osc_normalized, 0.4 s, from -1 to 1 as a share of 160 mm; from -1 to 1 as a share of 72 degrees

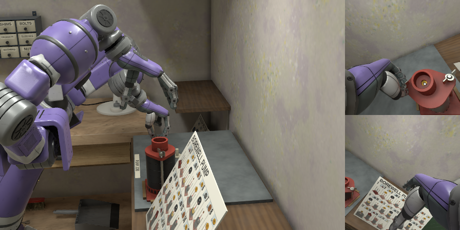R 378 -243 393, 0 0 -100, 100 0 0, 96, tips 15 -12 123, 21 106 124, 4 106 125, -13 107 122. L 419 74 176, 0 0 -100, -94 -35 0, 10, tips 16 -33 124, 25 -59 125, 7 -58 125, -10 -43 55. Base. Camera 344 -1233 707, 9 94 -33, 99 -10 -3

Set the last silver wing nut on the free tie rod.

[0.000, 0.000, 0.000, 0.000, 0.000, 0.000, -1.00, 0.000, 0.000, 0.000, 0.000, 0.000, 0.000, 0.000, 0.000, 0.000, 0.000, 0.000, 0.000, 0.000, 0.000, 0.000, 0.000, 0.000, 0.000, 0.54, -0.007, 0.033, 0.002, -0.006, -0.033, 0.001, 0.001, -0.044, 0.000, 0.000, 0.007, 0.032, 0.000, 0.000, 0.000]
